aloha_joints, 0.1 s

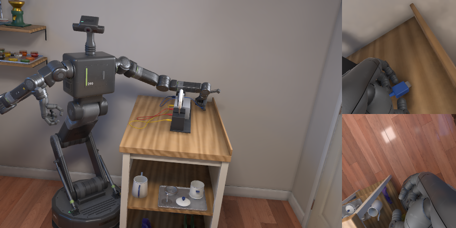R joints -15 58 41 133 89 -102 134, 305 -332 156, 37 79 -49, -1 -53 -85, 11, tips 17 29 107, 18 65 108, 6 44 74, -10 40 66, -22 39 60. L joints 36 59 -3 41 12 -99 107, 282 787 4, 5 6 -100, 85 -53 1, 17, tips 17 -24 106, 17 -69 108, 6 -43 74, -10 -40 66, -22 -39 60. Torso joints 327. Base. Camera 1787 -994 812, -67 65 -35, 67 74 9
[0.633, 1.038, -0.058, 0.713, 0.201, -1.732, 1.859, 0.18, 0.017, -0.024, 0.106, 0.017, -0.069, 0.108, 0.006, -0.043, 0.074, -0.010, -0.040, 0.066, -0.022, -0.039, 0.060, -0.265, 1.004, 0.710, 2.326, 1.545, -1.778, 2.344, 0.11, 0.017, 0.029, 0.107, 0.018, 0.065, 0.108, 0.006, 0.044, 0.074, -0.010, 0.040, 0.066, -0.022, 0.039, 0.060, 0.327, 0.000, 0.000, 0.000]

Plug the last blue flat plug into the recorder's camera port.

[0.633, 1.038, -0.059, 0.713, 0.201, -1.732, 1.859, 0.10, 0.017, -0.029, 0.106, 0.017, -0.064, 0.108, 0.006, -0.043, 0.074, -0.010, -0.040, 0.065, -0.021, -0.039, 0.060, -0.265, 1.004, 0.709, 2.326, 1.545, -1.778, 2.344, 0.11, 0.018, 0.029, 0.107, 0.017, 0.065, 0.108, 0.006, 0.044, 0.075, -0.010, 0.041, 0.065, -0.021, 0.039, 0.060, 0.327, 0.000, 0.000, 0.000]
